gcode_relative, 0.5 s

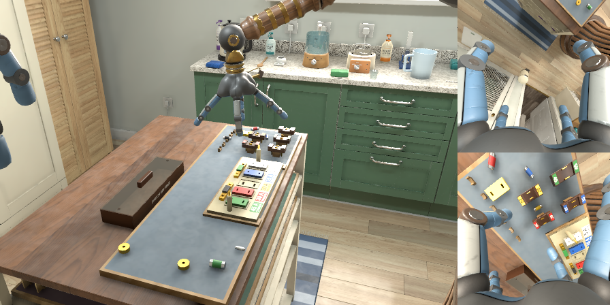R 669 -387 116, -10 -1 -100, -42 91 3, 111, tips 0 -71 179, 146 0 157, 0 60 179, -146 0 157. L 522 552 511, 0 0 -100, 0 -100 0, 195, tips 0 110 179, 110 0 179, 0 -110 179, -110 0 179. Base. Camera 92 719 664, 44 -77 -46, -87 -48 -2

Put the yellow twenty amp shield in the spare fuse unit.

T1 G91 G1 X48.7 Y-100.4 Z-26.2 A-1.7 B1.4 C-10.1 S67.4
T1 M100 (thumb) 0.0 20.3 0.1
T1 M100 (middle) 0.0 -18.8 0.1
T2 G91 G1 X0.1 Y-0.3 Z0.1
